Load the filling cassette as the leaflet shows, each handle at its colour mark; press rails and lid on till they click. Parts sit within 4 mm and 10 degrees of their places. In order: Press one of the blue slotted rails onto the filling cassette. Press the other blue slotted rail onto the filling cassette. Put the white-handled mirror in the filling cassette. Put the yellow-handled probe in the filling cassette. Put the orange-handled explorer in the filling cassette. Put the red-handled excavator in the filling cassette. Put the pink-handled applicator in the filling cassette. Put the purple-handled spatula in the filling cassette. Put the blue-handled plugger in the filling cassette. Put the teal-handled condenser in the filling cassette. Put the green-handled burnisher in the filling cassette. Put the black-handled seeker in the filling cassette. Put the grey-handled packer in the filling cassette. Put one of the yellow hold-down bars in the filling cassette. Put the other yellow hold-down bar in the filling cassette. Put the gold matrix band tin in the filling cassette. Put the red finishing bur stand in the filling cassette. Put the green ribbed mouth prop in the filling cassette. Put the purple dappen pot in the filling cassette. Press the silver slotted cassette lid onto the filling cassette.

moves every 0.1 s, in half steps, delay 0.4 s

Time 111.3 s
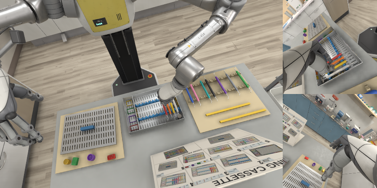C560 R418581283500600500522500403104t509490633i525612635m507613635r489613631e336554343 L518664335515599503596485524004t516464634i517434635m507453580r489457571e577598409

L581504533501500506500t500500501i500500501m501500500r500500499e515482542
L561502526501500504500t500499500i500501500
L533500515t500496499i501504499m500500499r500500499
Lt500501500i499500500m499500501r500500501
Li500498501
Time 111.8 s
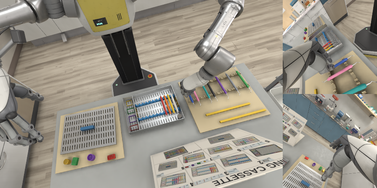C560 R418581283500600500522500403104t509490633i525612635m507613635r489613631e336554343 L540665343509600502597491524000t517461634i517437635m507453579r489457570e585593427

Lm500500501
Li500499500
hold
L496498503
hold
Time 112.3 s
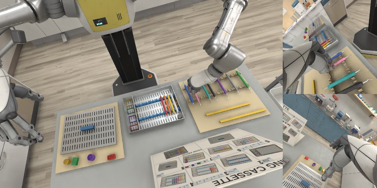C560 R418581282500600500522500403104t509490633i525612635m507613635r489613631e336554343 L544666345509600502597491523001t516462634i517436636m507453580r489457571e586592429

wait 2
L498510502
L498522502
L498528502
L498528502t500499500i500501500
L500518502t501495500i500504500
L500506502
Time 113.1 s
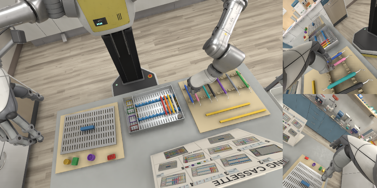C560 R418581283500600500522500403104t509490633i525612635m507613635r489613631e336554343 L544668345509600502597491523001t516462634i517437635m507453580r489457571e585593429

Lt500499499i500501499
Lt500495498i501506498m500500498r500500498
Lt501492497i502509497m500500496r500500497
Lt500492498i501508498r500500497
Lt500492498m500500497r500500497
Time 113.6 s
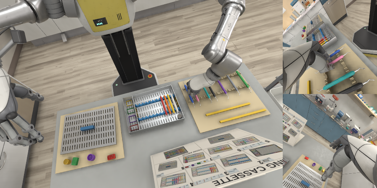C560 R418581283500600500522500403104t509490633i525612635m507613635r489613631e336554343 L544672345509600502597491523000t517461635i517437636m507453580r489457571e585595428

Lt500492497m500500497r500500497
Lt500492497i501508497m500500497r500500497
Lt500492498m500500497r500500497
Lt500492498m500500497r500499497
hold
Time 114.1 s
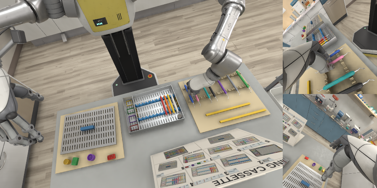C560 R418581283500600500522500403104t509490633i525612635m507613635r489613631e336554343 L544672345509600502597491523000t517460634i517438636m507453576r489457567e585596428

Lt500492498m500500497r500499497
Lt500492498m500500497r500499498
L498492502t500492497m500500497
L498486502t500492497m500499498r500498499
L498474500t500492497
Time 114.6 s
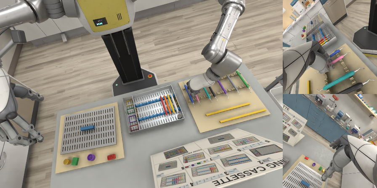C560 R418581283500600500522500403104t509490633i525612635m507613635r489613631e336554343 L544672345509600502597491523000t517460634i517439635m507453571r489456562e585596428

L496466501t500492498m500499499
L483462495
L464466490
L437478478501500496500t500492498
L418492472t500492497
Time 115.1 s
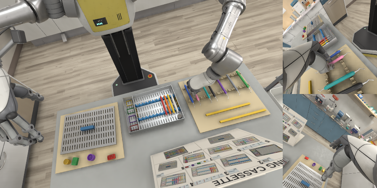C560 R418581282500600500522500403104t509490633i525612635m507613635r489613631e336554343 L544669345509600502597491523000t517460634i517439635m507452568r489453560e585593429

L407502470501498494500t500492497e474520433
L407504468501498494500t500492497e472518434
L407502468501500494500t500492498
L407502470501500496500t500492498
L409500469499500496500t500492498
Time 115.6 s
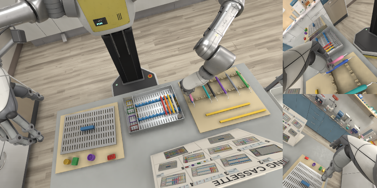C560 R418581282500600500522500403104t509490633i525612635m507613635r489613631e336554343 L530664340511599503597489524000t517460634i517439635m507451568r489453560e582595419

L414502470499500494500t500492498
L427500476t500492498
L446502483499500496500t500492498
L472500493t500492497
L490498500t500492497
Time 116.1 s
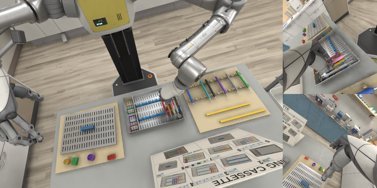C560 R418581282500600500522500403104t509490633i525612635m507613635r489613631e336554343 L507665331516599505596483524000t517461634i517439635m507451568r489453560e572601401

Lt500492497
Lt500492498
Lt500492498
Lt500492498
Lt500492498
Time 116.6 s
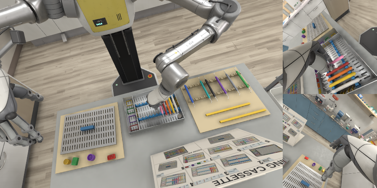C560 R418581282500600500522500403104t509490633i525612635m507613635r489613631e336554343 L497665328519598505595480524000t517460634i517439635m507451568r489453560e568602396

L502500502t500492498
Lt500492497
Lt500492497
Lt500492497
Lt500492498
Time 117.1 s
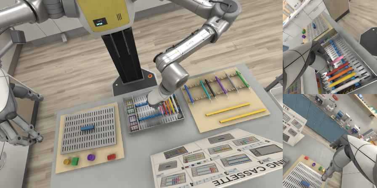C560 R418581282500600500522500403104t509490633i525612635m507613635r489613631e336554343 L497665328519598505595481524000t517461634i517439635m507451568r489453560e568602396

L498506502t500492498
L500520502t500492498
L501528504t500496499i501504499
L501528504t500500499i500501500
L500520502t500501500i500499500
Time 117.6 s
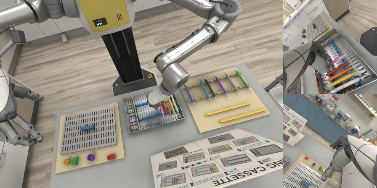C560 R418581282500600500522500403104t509490633i525612635m507613635r489613631e336554343 L498666327519598504595481524000t517461634i517439635m507451568r489453560e568603396

hold
L498500502t500501500i500499499
L496498501t500502500i500499500
L494496501t499503500i499497500
hold
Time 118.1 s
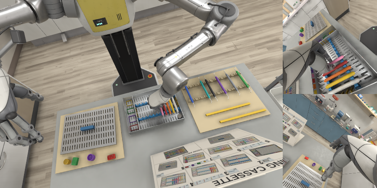C560 R418581282500600500522500403104t509490633i525612635m507613635r489613631e336554343 L498672328519598505595481524001t517461634i517437636m507451568r489453560e568606396

Lm500500502r500501503
L500498502t500501500i500499500m500503505r500502506
Lm500500506r500503507
L500488502m500502505r500502507
L500470502m499500507
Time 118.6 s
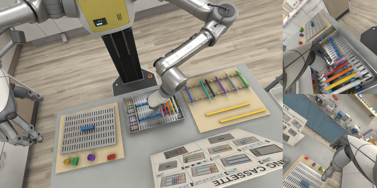C560 R418581282500600500522500403104t509490633i525612635m507613635r489613631e336554343 L497671327519598505595481524006t516465634i517434635m507451568r489454561e567606396

L511458504t500498500i500503500m499500507r500500503
L528460511500500502500t500497499i500503499m500499504r500500501
L554474521t500500501i500501500m500499502r500500501e530472533
L580490529501500504500t500501500i500501500
L595498532501500504500t500496499i501504499m500500499r500500499
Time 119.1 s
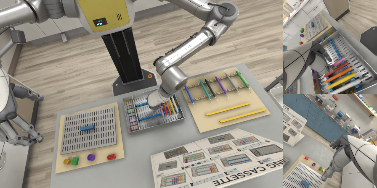C560 R418581282500600500522500403104t509490633i525612635m507613635r489613631e336554343 L497668327519598504595481524005t516465634i517433635m507454577r489457570e568603396

L597502532499500504500t500499500i500500501m500501500r500500501
L597502532t500499500i500501500r500500501
L597502534500500502500t500496499i500504499m500500498r500500499
L597502532500500502500t499500500i500501500m500499500r500500499
L597502532501500504500i500498501m500500501
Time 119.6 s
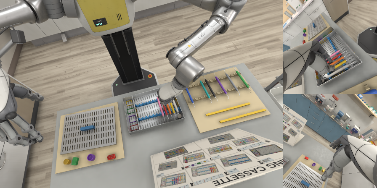C560 R418581283500600500522500403104t509490633i525612635m507613635r489613631e336554343 L515663333516599504596483524000t517462634i518438635m507453580r489457571e578597410

L597502532501500504500r500500501e515482542
L597502532e513482538
L597502534500500502500e511486537
L595502534500500502500e509486531
L597500532498500502500
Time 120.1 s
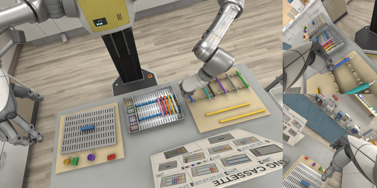C560 R418581283500600500522500403104t509490633i525612635m507613635r489613631e336554343 L543665342512599503596487524001t516462634i517437636m507453580r489457571e585592426

L595500530498500502500
L586498528500500502500
L567502525500500502500
L544500517
L520498509
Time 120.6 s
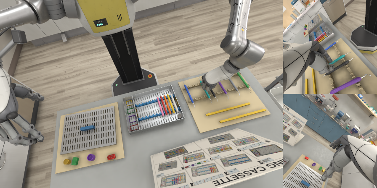C560 R418581282500600500522500403104t509490633i525612635m507613635r489613631e336555343 L566665349510600502597490524001t516462634i517437636m507453580r489457571e587588436

hold
hold
hold
hold
hold
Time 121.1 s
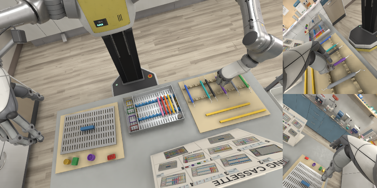C560 R418581283500600500522500403104t509490633i525612635m507613635r489613631e336555343 L579666354508600502597492524001t516462634i517437636m507453580r489457571e588588438

L496496501
hold
hold
L496498503
hold
Re503494495 L498500502
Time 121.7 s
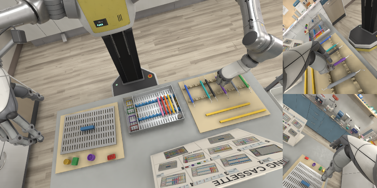C560 R418581283500600500522500403104t509490633i525612635m507613635r489613631e336555343 L579666353509600502597491524001t516462634i517437636m507453580r489457571e588588438

L498510502
L498520502
L498528502
L498526500t500499501i500503500
L496518503t500496501i500506500
L498506502500500500500t501495500i501506500
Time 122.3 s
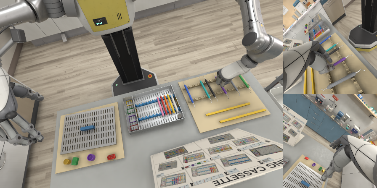C560 R418581283500600500522500403104t509490633i525612635m507613635r489613631e336554343 L579668354509600502597491524001t516462634i517437636m507453580r489457571e587589437

Lt501496498i501504498
Lt501492497i502508497m500500498r500500498
Lt501490497i501510496m500500496r500500497
Lt501490497r500500497
Lt501491497m500500496r500500497
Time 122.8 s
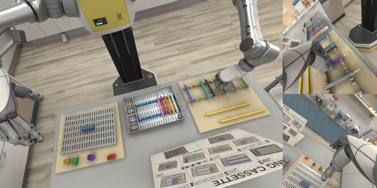C560 R418581283500600500522500403104t509490633i525612635m507613635r489613631e336554343 L579672354508600502597491524000t516462635i518439636m507453580r489457571e587591436

Lt501491497m500500497r500500497
Lt501491497m500500497r500500497
L496490503t501491498m500500497r500500497
L496484503
L498472500t501491497m500500497r500499497
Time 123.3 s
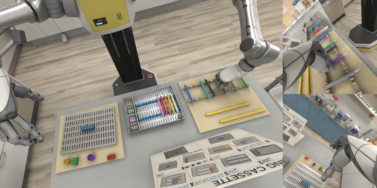C560 R418581283500600500522500403104t509490633i525612635m507613635r489613631e336554343 L579673354508600502597491524000t517461634i517440636m507453575r489457567e587591436

L496464499
L477460496t501491497m500500497r500499498
L454466490502500500500
L427478480502500498500t501491498m500499498r500499499
L406492472501500496500t501491498e494502468
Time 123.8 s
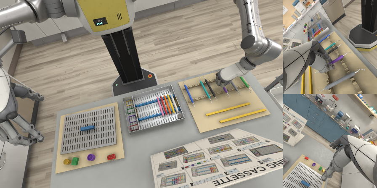C560 R418581283500600500522500403104t509490633i525612635m507613635r489613631e336554343 L579668353508600502597491524000t517461634i517440636m507453571r489456562e587589437

L395500470t501491497m500499499r500499499
L393500470500500498500t501491497r500499499
L396500472500500498500t501491497
L396500472499500496500t501491497
L395500470t500491497
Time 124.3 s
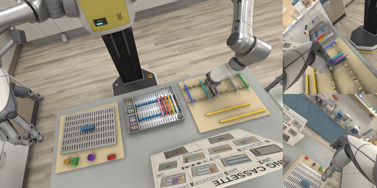C560 R418582283500600500522500403104t509490633i525612635m507613635r489613631e336555343 L560664348511599503596489524000t517461635i517440636m507452568r489454561e587588433

L395500470500500498500t500491497
L395500470500500498500t500491498
L395500470499500496500t500491498e468522433
L395502470499500496500t500491497e463520429
L396500472499500496500t500490497
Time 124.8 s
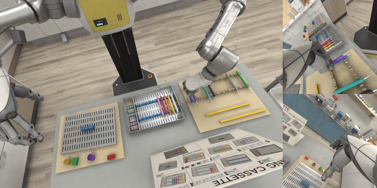C560 R418581283500600500522500403104t509490633i525612635m507613635r489613631e336554343 L533664339514599504596486524000t517461634i517440636m507451568r489454560e583594420

L396502472t500491497
L399500471500500498500t500491497
L417502476500500498500t500491497
L436500483t500491497
L464498494t500491497
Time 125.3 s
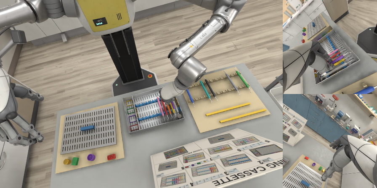C560 R418581282500600500522500403104t509490633i525612635m507613635r489613631e336554343 L506665331517598505596482524000t517461634i517440636m507451568r489454560e573599402

L488498500498500500500t500491497
Lt500491498
Lt500491498
Lt500491497
Lt500490497
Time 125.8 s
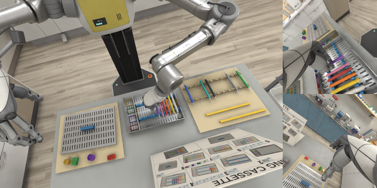C560 R418581282500600500522500403104t509490633i525612635m507613635r489613631e336554343 L492665326518598505595481524000t517461634i517440636m507451568r489454560e566602393

L500498502t500491497
L502498502t500491497
Lt500491497
Lt500491497
Lt500491497
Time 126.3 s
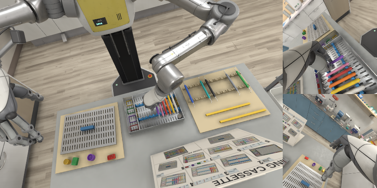C560 R418581282500600500522500403104t509490633i525612635m507613635r489613631e336554343 L493665326518598505595481524000t517461634i517440636m507451568r489454560e566603393

Lt500491497
L501506504t500491497
L501522504500502498500t500491498
L500534502500504498500t500495499i501505499
L498532502t500499500i500500501
L498520502t500500499i500499500
L501508504t500501499
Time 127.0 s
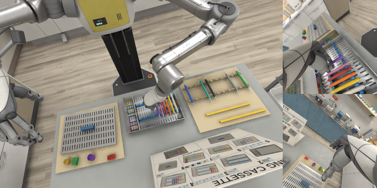C560 R418581282500600500522500403104t509490633i525612635m507613635r489613631e336554343 L493667327518598505595481524000t517461634i517440636m507451568r489454560e566604393

L500500502t500502500i500500499
L496496501t500503500
L494494501t499507501i499496499
Lt499506500
hold
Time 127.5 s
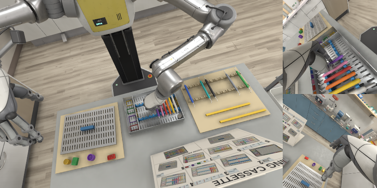C560 R418581282500600500522500403104t509490633i525612635m507613635r489613631e336554343 L493672327519598504596481522000t517461634i517437636m507452568r489454560e565606393

Li500499500
hold
hold
L500484502t500501501
L502466502t500502501m500501509r500502508
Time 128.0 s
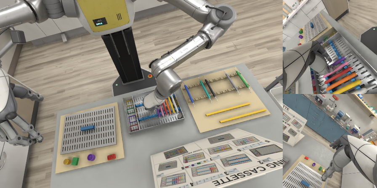C560 R418581282500600500522500403104t509490633i525612635m507613635r489613631e336554343 L492672326519598504596481522008t516467634i517434635m507452568r489454560e565606393

L518456509500500502500t500497500i500503500m500501512r500503511
L540460517501500504500i500501500e529468525
L568476529499500504500t501494499i501504499m499500503r500500503
L592494537499498506500t500500501i500501500m499500501r500500501
L605504541499498508500t500498500
L607506540499500506500t500498499i500502499
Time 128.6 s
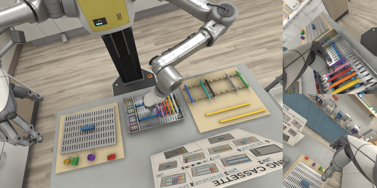C560 R418581282500600500522500403104t509490633i525612635m507613635r489613631e336554343 L495665327518598504596481522007t516467634i517435635m507453578r489457569e568601395

L605506541499500506500t500499500i499500500
L603506541499500506500t500498500i500502500
L590504537501500506500t500494499i501505499m500500498r500500498
L572502528501498504500t500499500i500499500m500500501r500500501
L542500517m500500501r500500501e507488517
